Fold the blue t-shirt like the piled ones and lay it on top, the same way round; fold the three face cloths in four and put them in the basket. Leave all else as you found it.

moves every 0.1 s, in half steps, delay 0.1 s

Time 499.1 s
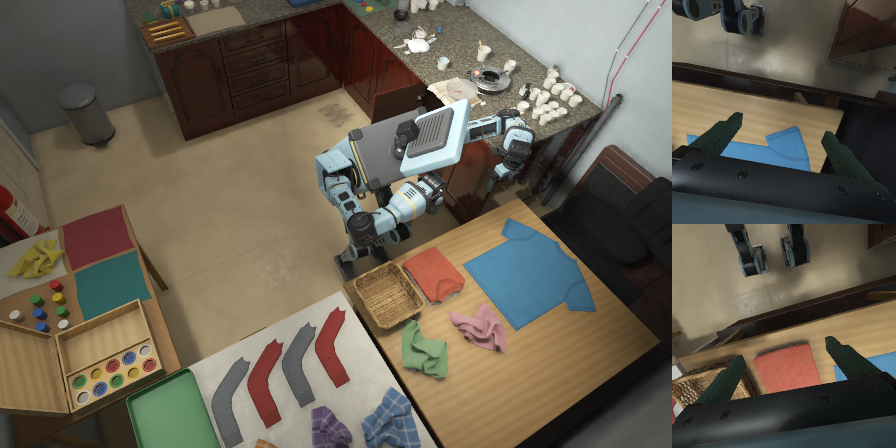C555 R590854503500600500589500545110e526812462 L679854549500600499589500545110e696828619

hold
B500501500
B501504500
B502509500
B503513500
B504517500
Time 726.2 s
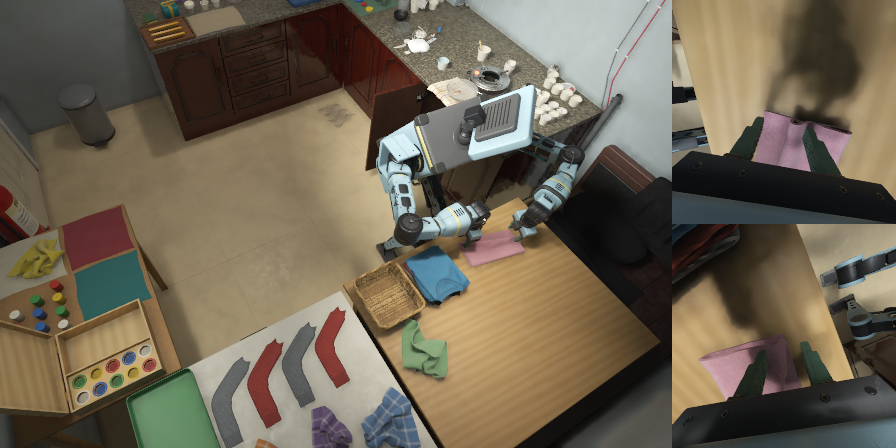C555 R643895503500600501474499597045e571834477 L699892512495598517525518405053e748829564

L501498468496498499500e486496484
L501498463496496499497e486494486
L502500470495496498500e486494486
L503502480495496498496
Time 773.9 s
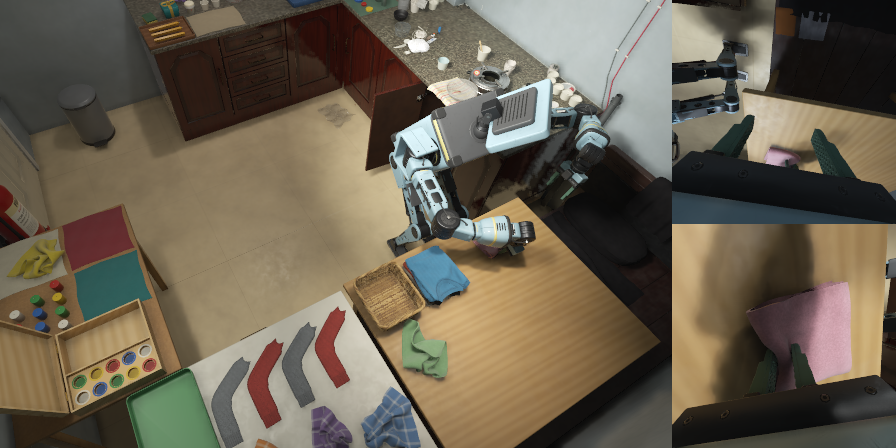C555 R680898494490597522457476587017e610842489 L744864550469594485544500410079e785829630

R496504506500500500492
R498504505501500502492
R499506503501500502494
R498506501500500500494
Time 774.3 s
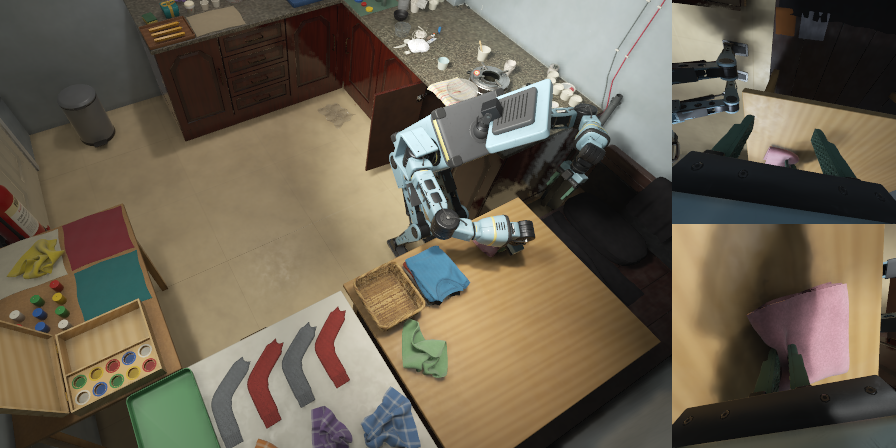C555 R680898495490597522457476587012e609842489 L744864550469594485544500410079e785829630

R498506501500500500494
hold
hold
R499494503498500501500
R496488506
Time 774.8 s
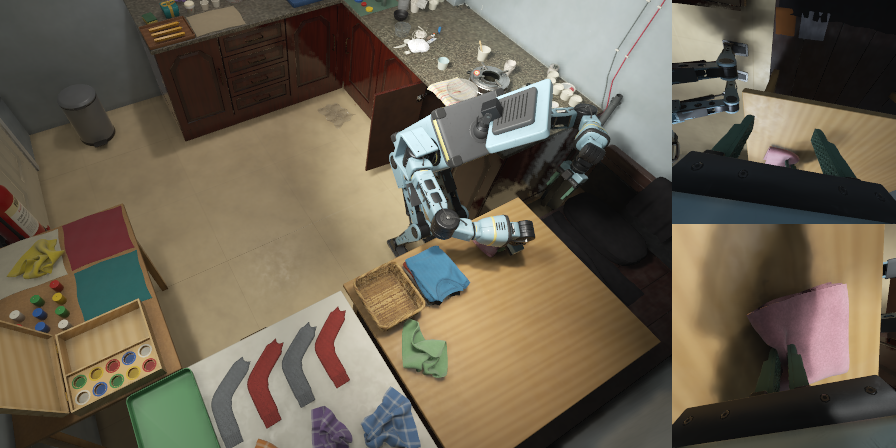C555 R680898495490597522457476587011e609842489 L744864550469594485544500410079e785829630

R495482508496500499500
R495476508495500498500
R496470508495500498500
R496470508496500499500
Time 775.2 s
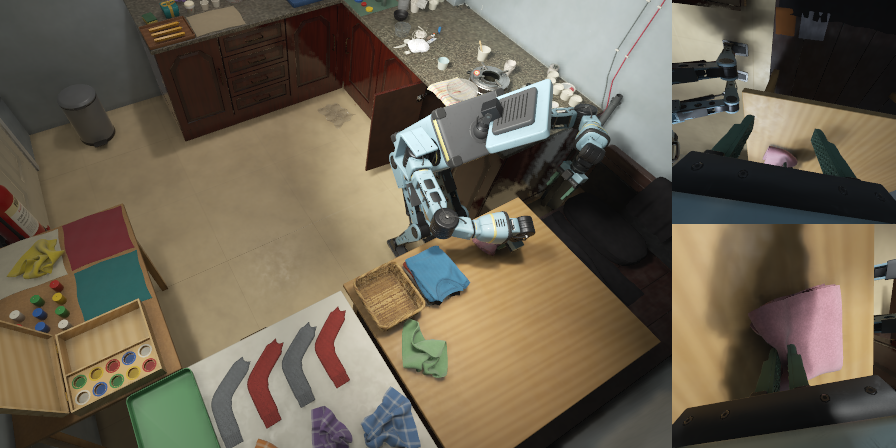C555 R679894496491598519457479588011e608840489 L744864550469594485544500410079e785829630

R496474508496500499500
R498480505
R499488503
hold
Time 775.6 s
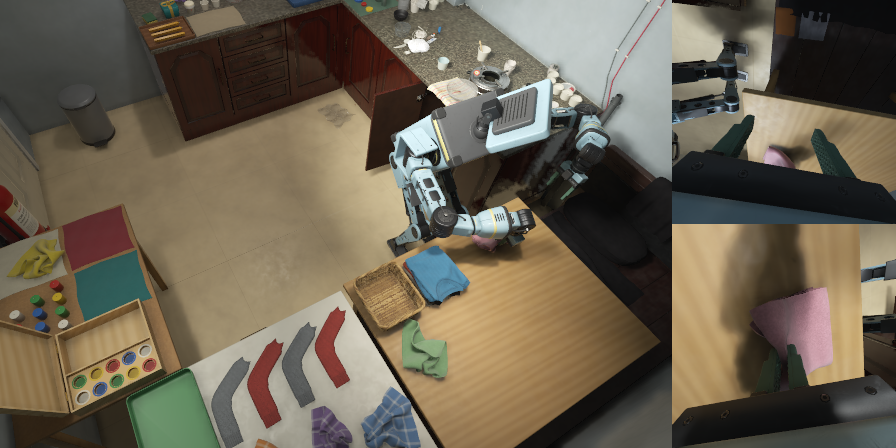C555 R679888498492598516456482588011e606837488 L744864550469594485544500410079e785829630

hold
R500500500498500501500
R498498501
R497492503
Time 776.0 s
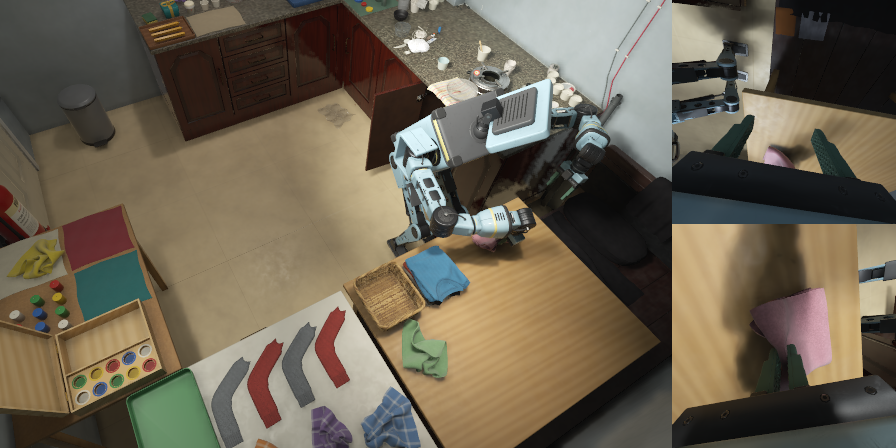C555 R679888498491598515456482588011e607837488 L744864550469594485544500410079e785829630

R496484508499500498500
R494474513497500497500
R489466517495500498500
R488458519495500498500e487470498
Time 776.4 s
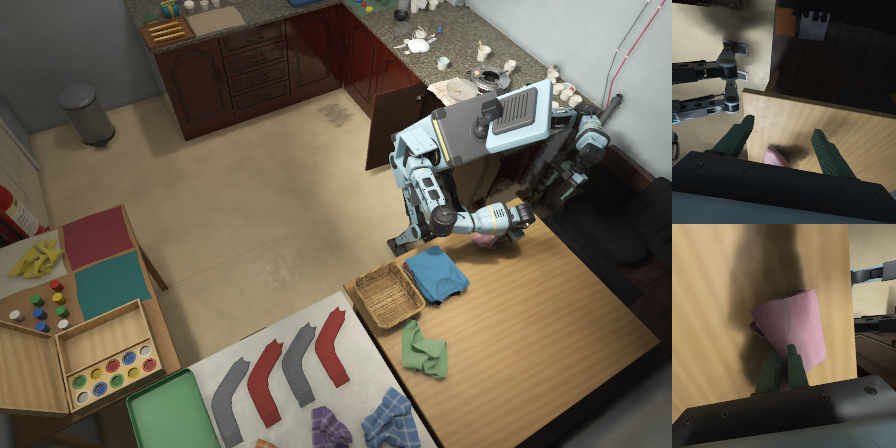C555 R677883500493599514456485589011e605835488 L744864550469594485544500410079e785829630

R488452519495500498500
R488448513495500498500
R485444505495500498500
R480442497495500498500
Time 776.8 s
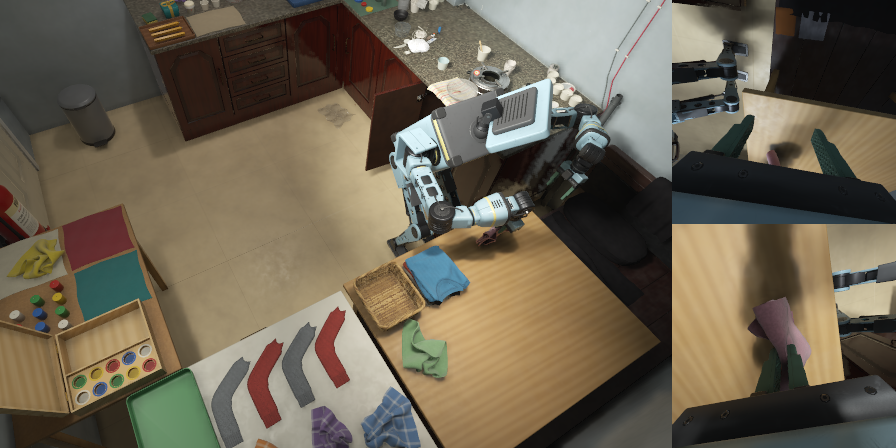C555 R675873503495599510456489589011e602829488 L744864550469594485544500410079e785829630

R472442489495500498500
R462444482495500498500e458460502 Le500502500
R454446479495500498500e447444507
R448450474495500498500e441456507
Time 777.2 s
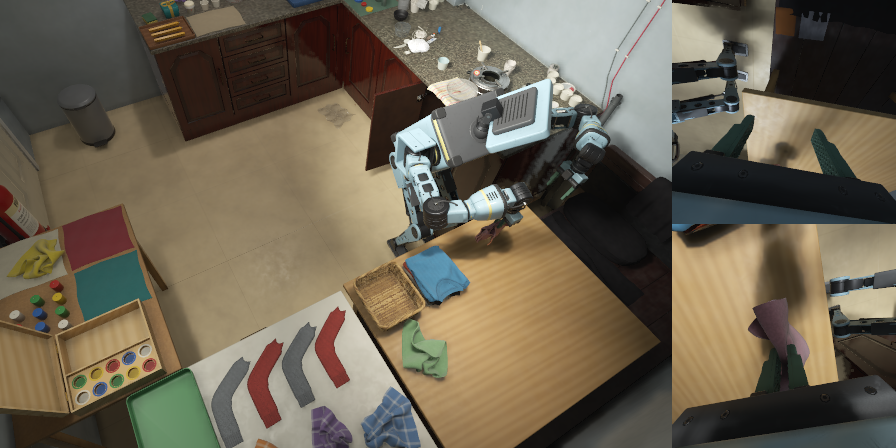C555 R668860500497600506456494589011e596822488 L744864550469594485544500410079e785829630

R445458473496500499500e443474506
R446470475497500499500e446490505
R448478474497500499500e449494506
R448482474e448484510
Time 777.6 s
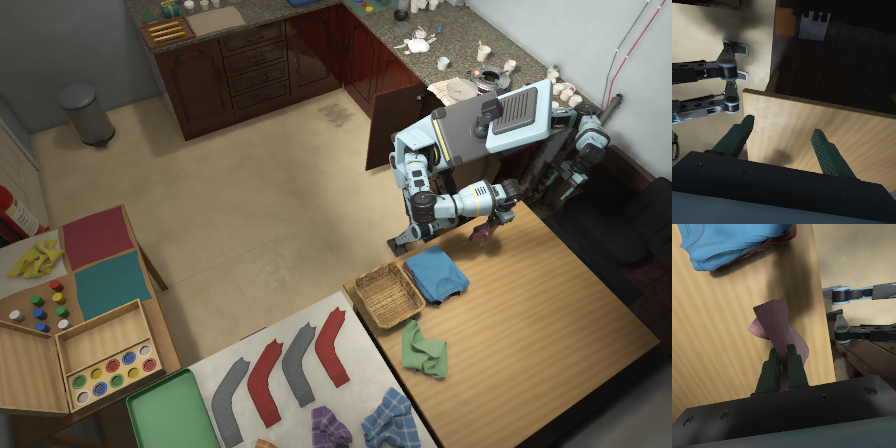C555 R656852495499600503456497590011e584815489 L744864550469594485544500410079e785829630

R446484475498500501500e447482513
R445484473e447490513
R445488471497500499500
R442488470
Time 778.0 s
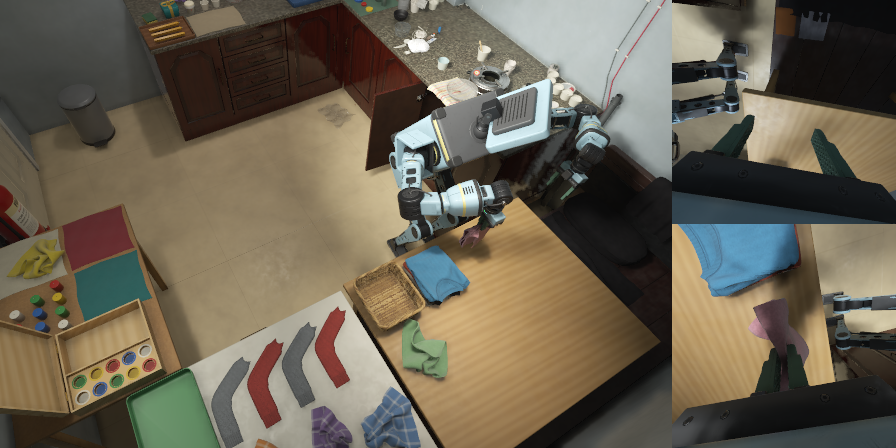C555 R645849489499600502455498590011e572812491 L744864550469594485544500410079e785829630

R440488469
R440490469498500501500
R440494469e450508516
R442496470498500501500e453506517
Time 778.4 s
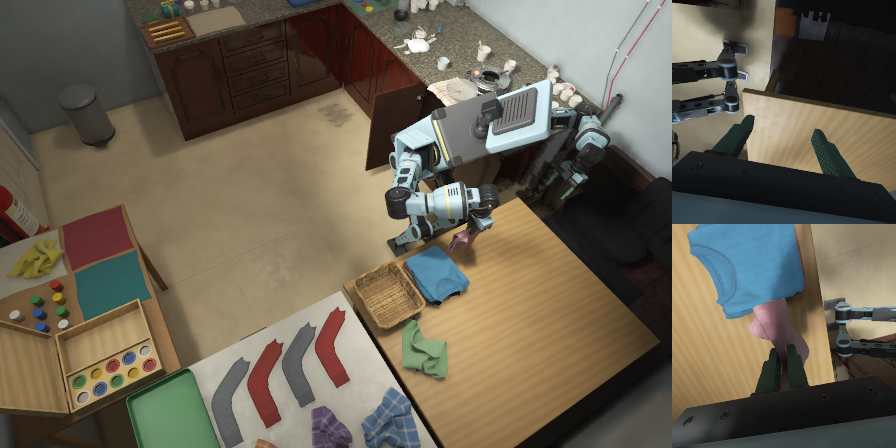C555 R632846482500600501455499589011e561815494 L744864550469594485544500410079e785829630

R447496471e459506517
R452496475
R461496480497502499500
R471498485
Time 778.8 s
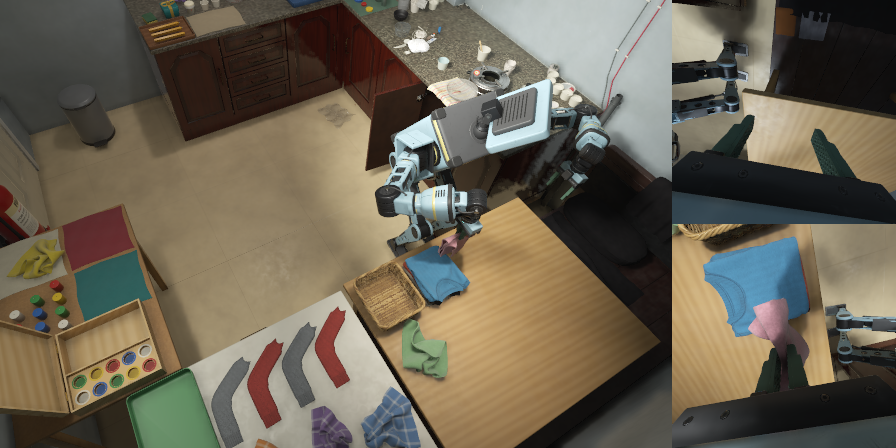C555 R621846476500600500455500590011e552816497 L744864550469594485544500410079e785829630

R479500489
R489500493
R497500497
hold
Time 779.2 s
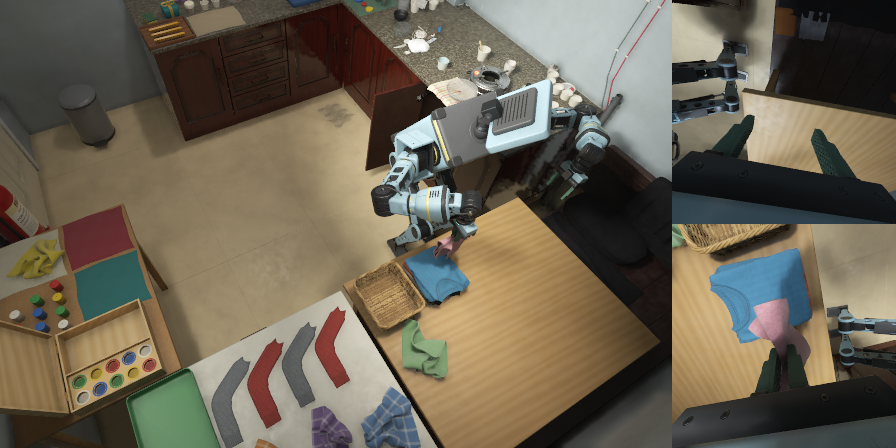C555 R617846474500600499456501590011e549817499 L744864550469594485544500410079e785829630

hold
hold
hold
hold
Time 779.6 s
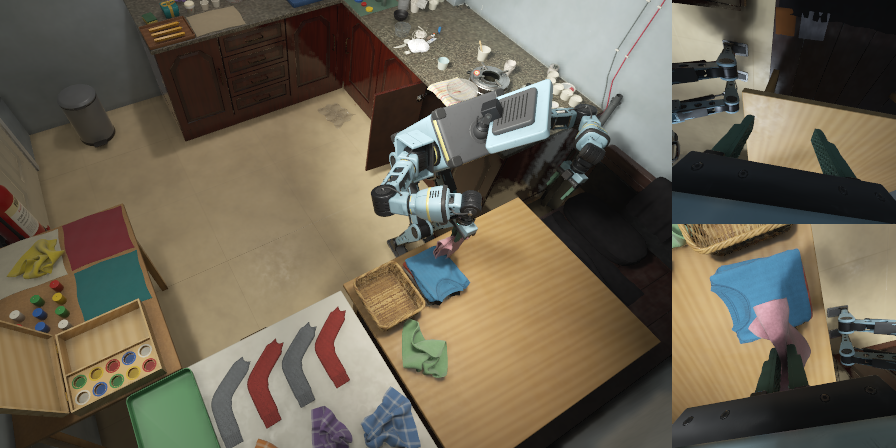C555 R617846474500600499456501590011e549817498 L744864550469594485544500410079e785829630

hold
B500499500
B500496500
B500492500
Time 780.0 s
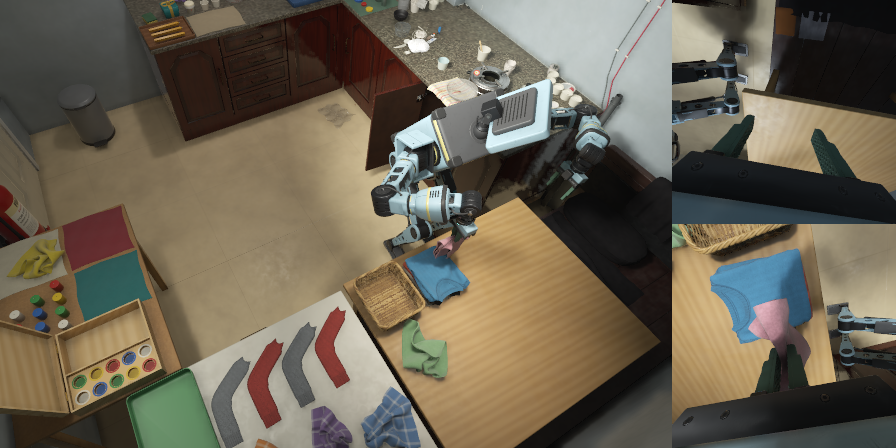C555 R617846474500600499456501590011e549817498 L744864550469594485544500410079e785829630

B500487500
B500482501
B500478501
B501475500
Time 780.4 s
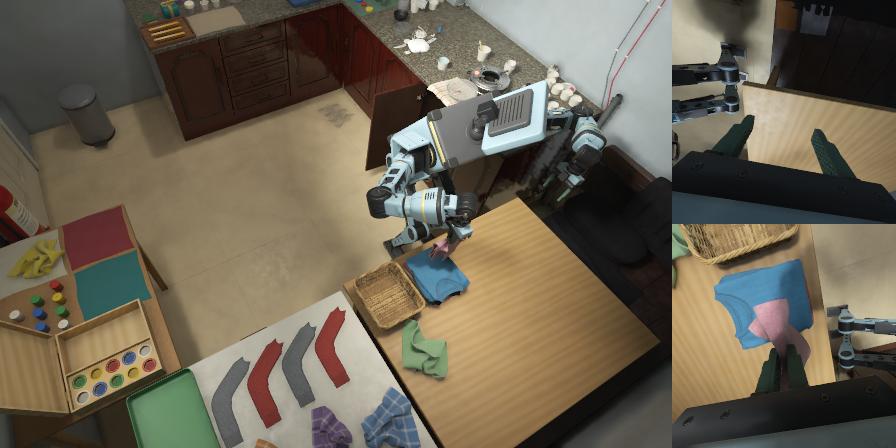C555 R611845471500600499456501590011e544817496 L738864547469594485544500410079e780829628

B501472500
B500469501
B500466501
B500464501
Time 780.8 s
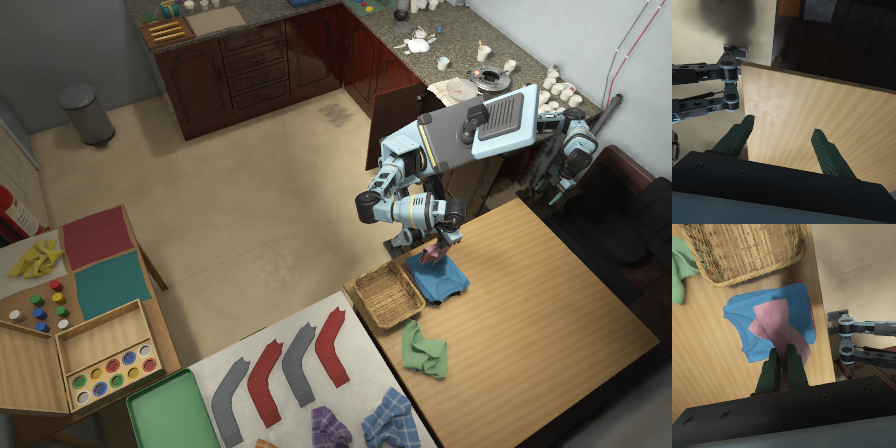C555 R600846465500600499456501590011e534817491 L727864542469594485544500410079e769829623

B501463501
B501463501
B500463501
B500463501
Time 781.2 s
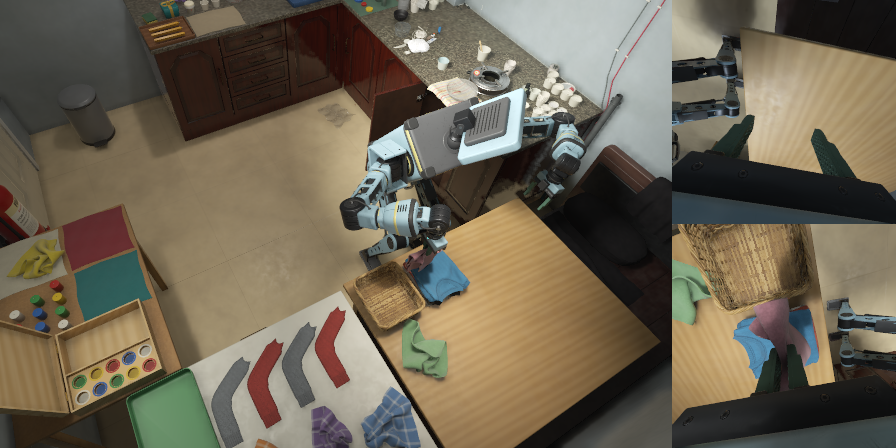C555 R586846458500600499455501590011e520817483 L713864535469594485545500410079e755829616

B500463500
B501464500
B501467501
B500470501
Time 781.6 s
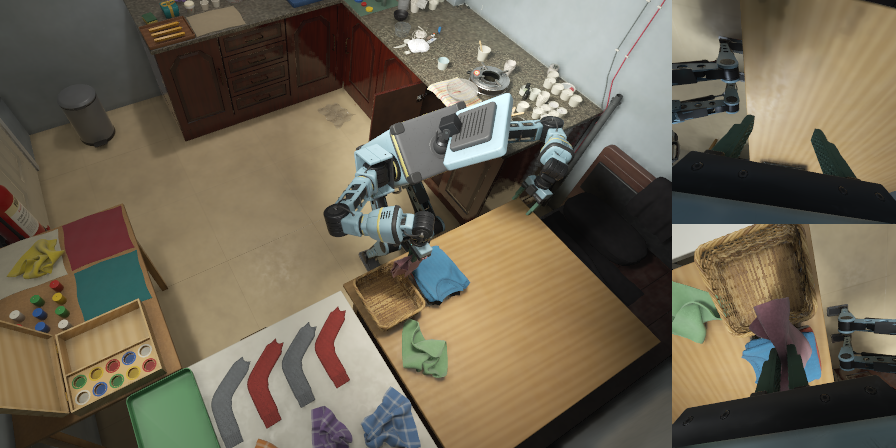C555 R572846451500600499455501589011e506817476 L699864528469594485545500411079e741829609

B500473501
B500476500
B500479500
B500483500
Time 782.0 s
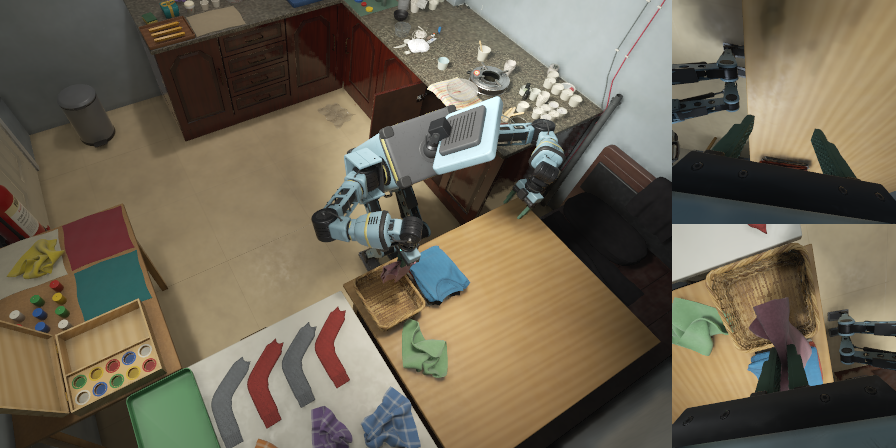C555 R562846446500600499455501589011e495817470 L689864523469594485545500411079e730829604

B501488501
B500492500
hold
hold
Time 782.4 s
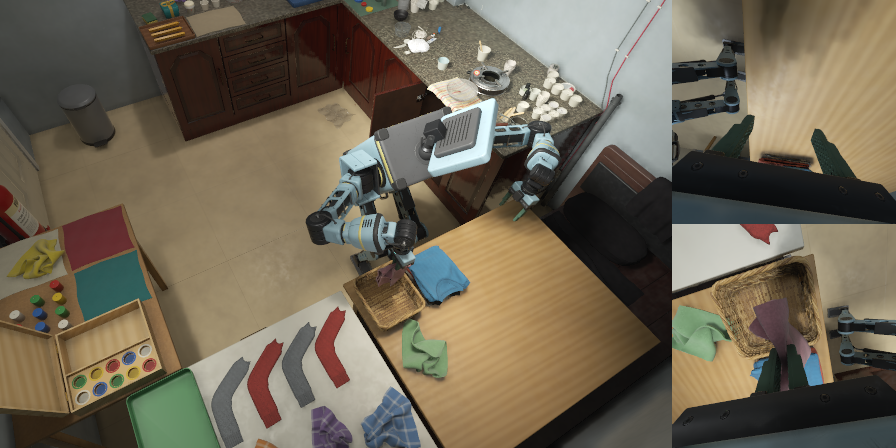C555 R558846443500600499455501589011e490817467 L685864521469594485545500411079e725829601

hold
hold
hold
hold
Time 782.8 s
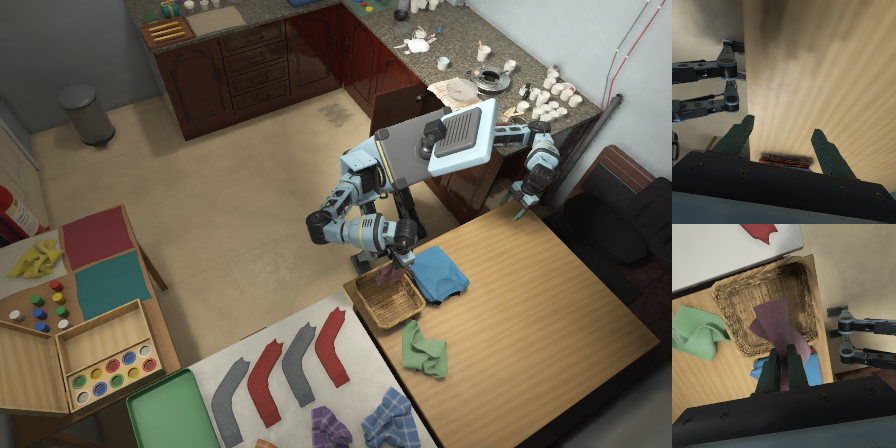C555 R558846444500600499455501589011e490817468 L685864521469594485545500411079e725829601

hold
hold
R497504499
R497508499
R495510498
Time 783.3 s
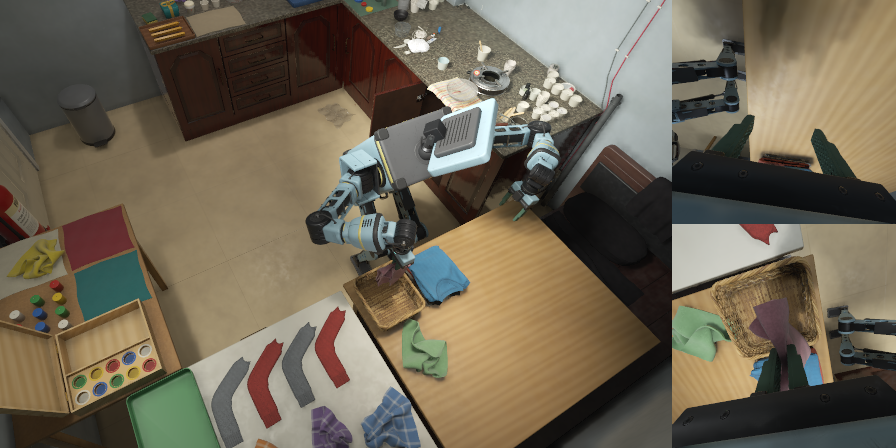C555 R558846443500600499455501589011e490817468 L685864521469594484545500411079e725829601

R493512498
R490518497
R490522497500498500500
R490524497
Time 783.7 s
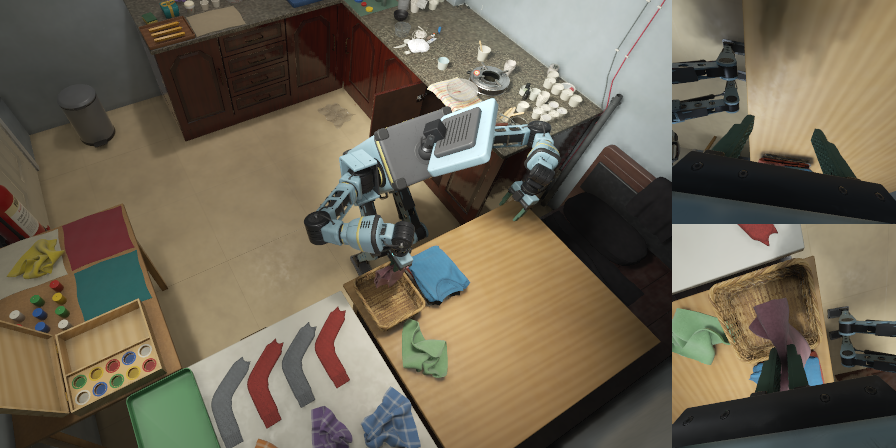C555 R556849443500600499455501589011e488819468 L685864521469594484545500411079e725829601

R489524500500498500500
R487528500
R488530502
R491530503500498500500
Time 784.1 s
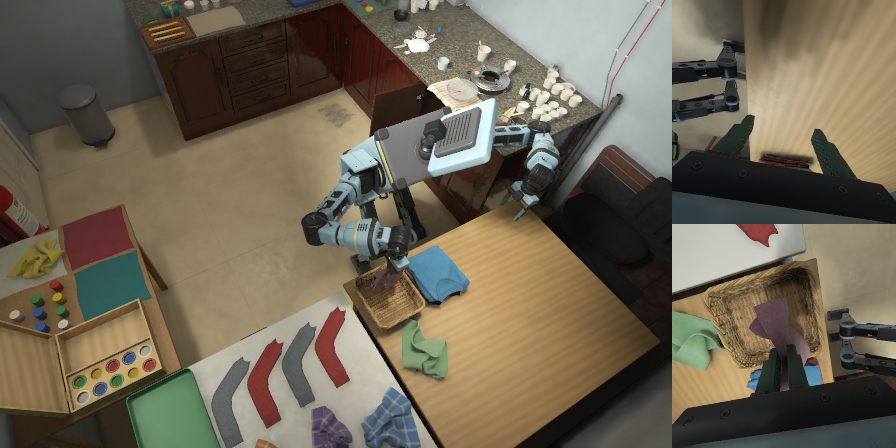C555 R554854443500600499454500589011e485822469 L685864521469594484545500411079e725829601

R491532503
R492532507
R493530511499500498500
R493530515497500497500
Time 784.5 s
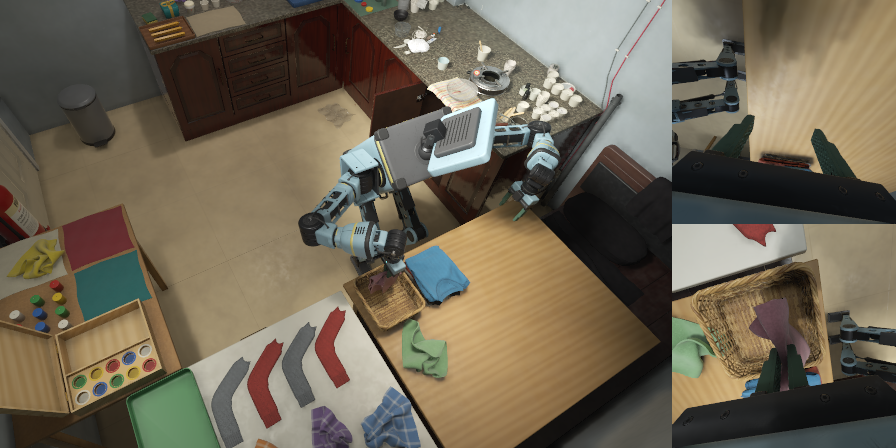C555 R552861444500600500453500588011e482825470 L685864521469594484545500411079e725829601

R492530518495500498500
R490530521495500498500
R492530518495500498500
R493530515
